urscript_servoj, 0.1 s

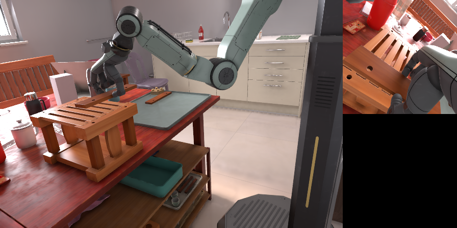R joints -62 28 103 -29 -104 37, 439 488 248, 0 -1 -100, 98 19 0, 28, tips 22 24 129, 22 88 131, 8 54 76, -13 51 67. Torso joints 651. Base. Camera -258 901 469, 66 -66 -36, -73 -68 -9
servoj([-1.0749, 0.4910, 1.7891, -0.5062, -1.8120, 0.6380])
rq_move(193)
set_thumb([0.022, 0.024, 0.129])
set_index([0.022, 0.088, 0.131])
set_middle([0.008, 0.054, 0.076])
set_ring([-0.013, 0.051, 0.067])
set_torso([0.651])
set_base([0.000, 0.000, 0.0000])

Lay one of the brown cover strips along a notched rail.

servoj([-1.1126, 0.4926, 1.7167, -0.5105, -1.7602, 0.7028])
rq_move(227)
set_thumb([0.022, 0.030, 0.128])
set_index([0.023, 0.083, 0.129])
set_middle([0.008, 0.054, 0.075])
set_base([0.000, 0.000, -0.0002])
